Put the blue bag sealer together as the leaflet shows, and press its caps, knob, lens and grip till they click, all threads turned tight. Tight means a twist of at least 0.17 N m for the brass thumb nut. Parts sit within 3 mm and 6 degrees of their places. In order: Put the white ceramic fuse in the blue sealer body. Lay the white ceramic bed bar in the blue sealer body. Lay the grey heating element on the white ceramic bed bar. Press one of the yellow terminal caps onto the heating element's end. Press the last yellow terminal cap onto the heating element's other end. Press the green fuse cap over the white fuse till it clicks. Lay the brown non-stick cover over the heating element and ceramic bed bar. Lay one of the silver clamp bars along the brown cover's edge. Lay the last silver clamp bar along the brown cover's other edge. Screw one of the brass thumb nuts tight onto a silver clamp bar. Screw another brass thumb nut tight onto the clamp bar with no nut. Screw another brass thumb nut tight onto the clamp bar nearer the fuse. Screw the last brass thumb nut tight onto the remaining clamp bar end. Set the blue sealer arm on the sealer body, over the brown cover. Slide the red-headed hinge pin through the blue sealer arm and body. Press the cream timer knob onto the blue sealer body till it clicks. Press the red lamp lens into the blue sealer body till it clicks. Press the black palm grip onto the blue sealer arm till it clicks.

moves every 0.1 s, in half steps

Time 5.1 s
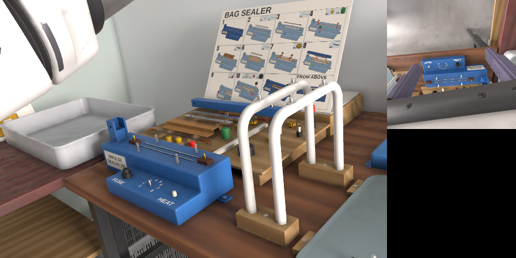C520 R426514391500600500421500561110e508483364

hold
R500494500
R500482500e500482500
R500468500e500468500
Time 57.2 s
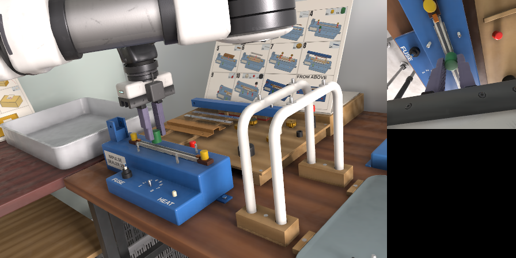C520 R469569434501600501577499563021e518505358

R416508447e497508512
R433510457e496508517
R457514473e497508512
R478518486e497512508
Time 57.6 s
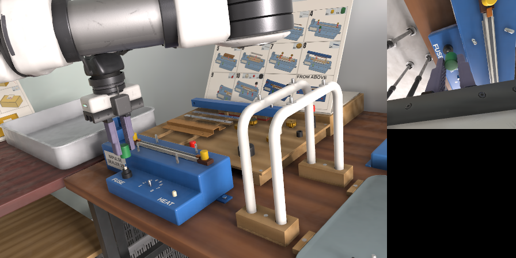C520 R456570426501600500577499563021e518507361

hold
hold
hold
hold
R502508500
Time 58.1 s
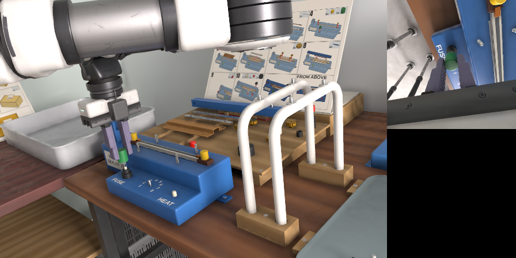C520 R454572425500600500577500563021e518508361

R502518500
R500522500
R500522500
R500518500
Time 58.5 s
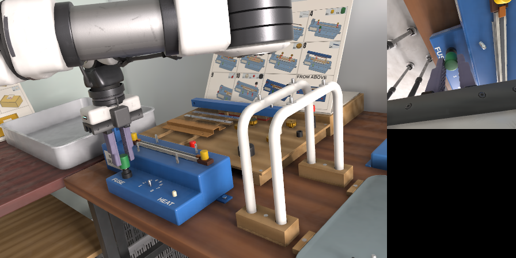C520 R454576425500600500577500563021e518510361

R500512500
R500506500
hold
hold
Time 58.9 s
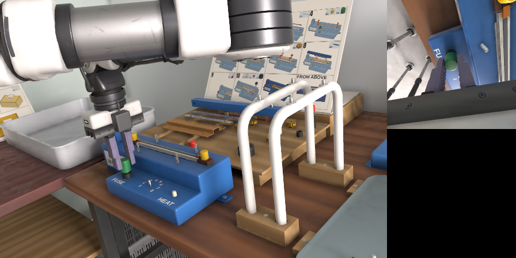C520 R454578425500600500577500563021e518511361

hold
R500506500
R500514500
R500518500
R500520500498502500500
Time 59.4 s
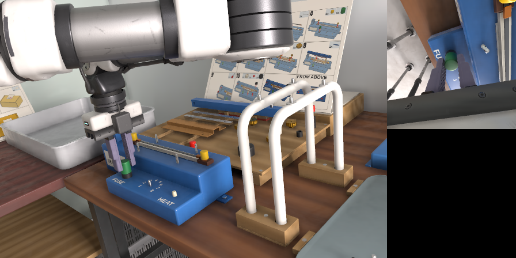C520 R454579425500600501577499563021e518511361

R500520500
hold
R500512500
R500506500
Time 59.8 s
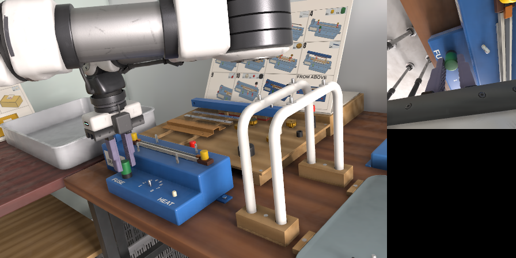C520 R454579425500600500578500563021e518511361

R500500500
R500496500500500500500
hold
R500494500
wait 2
R500498500
R500500500500500500510
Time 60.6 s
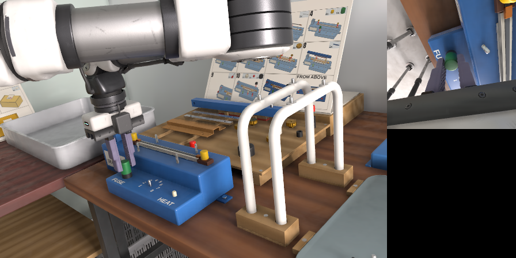C520 R454579425500600500577500563021e518511361

R500500500500500500508
hold
hold
hold
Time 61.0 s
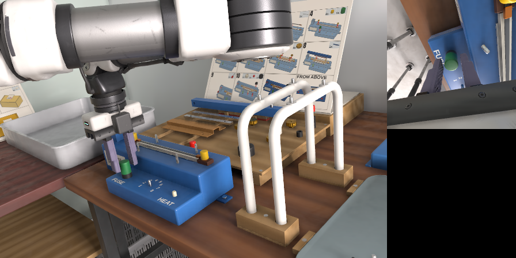C520 R454579425500600500577500563029e518511361

hold
hold
hold
R500484500
R502462502
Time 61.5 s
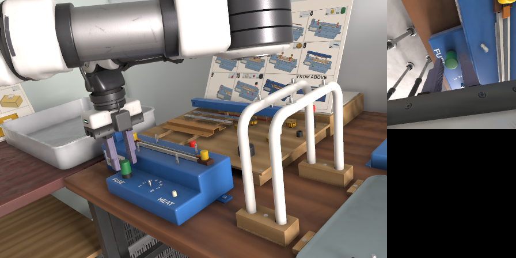C520 R454578425500600500577500563029e518510361

R508436515
R516422532500500500517
R531434561500498500500e495472529
R546458585500496500500e493486541
